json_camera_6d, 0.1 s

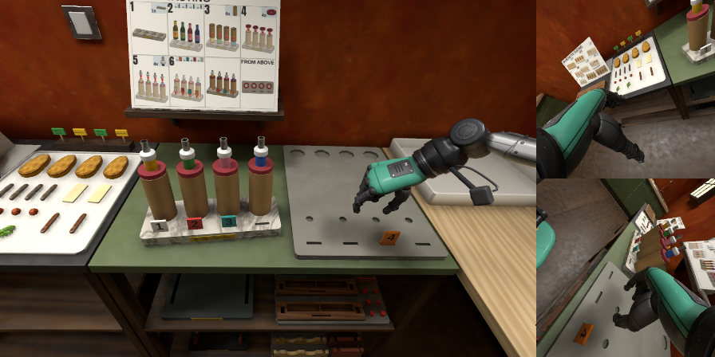R 228 67 578, -5 65 76, -100 -3 -4, 32, tips 15 14 124, 15 79 125, 7 43 74, -10 40 66, -21 40 59. L -496 132 279, -4 78 62, 37 59 -72, 96, tips 15 12 123, 21 -106 124, 4 -106 125, -13 -107 122, -28 -104 102. Base. Head -22 33. Camera 536, 4 -78 -62
{"right": {"position": [0.228, 0.067, 0.578], "rotation": [-0.003, 0.762, -0.647, -0.999, -0.035, -0.036], "gripper": 0.032, "thumb": [0.015, 0.014, 0.124], "index": [0.015, 0.079, 0.125], "middle": [0.007, 0.043, 0.074], "ring": [-0.010, 0.040, 0.066], "little": [-0.021, 0.040, 0.059]}, "left": {"position": [-0.496, 0.132, 0.279], "rotation": [0.930, -0.202, 0.306, 0.365, 0.589, -0.721], "gripper": 0.096, "thumb": [0.015, 0.012, 0.123], "index": [0.021, -0.106, 0.124], "middle": [0.004, -0.106, 0.125], "ring": [-0.013, -0.107, 0.122], "little": [-0.028, -0.104, 0.102]}, "base": [0.000, 0.000, 0.000], "head": [-0.376, 0.580]}

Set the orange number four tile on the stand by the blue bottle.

{"right": {"position": [0.275, 0.092, 0.595], "rotation": [-0.008, 0.755, -0.656, -0.999, -0.032, -0.026], "gripper": 0.032, "thumb": [0.015, 0.014, 0.124], "index": [0.015, 0.079, 0.125], "middle": [0.007, 0.044, 0.073], "ring": [-0.010, 0.040, 0.066], "little": [-0.022, 0.040, 0.059]}, "left": {"position": [-0.496, 0.132, 0.279], "rotation": [0.930, -0.201, 0.307, 0.365, 0.589, -0.721], "gripper": 0.096, "thumb": [0.015, 0.012, 0.123], "index": [0.021, -0.106, 0.124], "middle": [0.004, -0.106, 0.125], "ring": [-0.013, -0.107, 0.122], "little": [-0.028, -0.104, 0.102]}, "base": [0.000, 0.000, 0.000], "head": [-0.374, 0.578]}
